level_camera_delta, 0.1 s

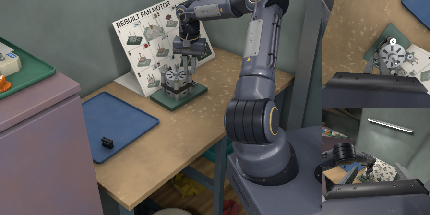R 432 368 1162, -95 7 32, 27 -39 88, 110. L 66 743 1281, 0 100 0, -97 0 25, 16. Base. Camera 857, -3 58 82, 100 5 0

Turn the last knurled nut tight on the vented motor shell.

R500500500 L499500500500558500494 B500500500
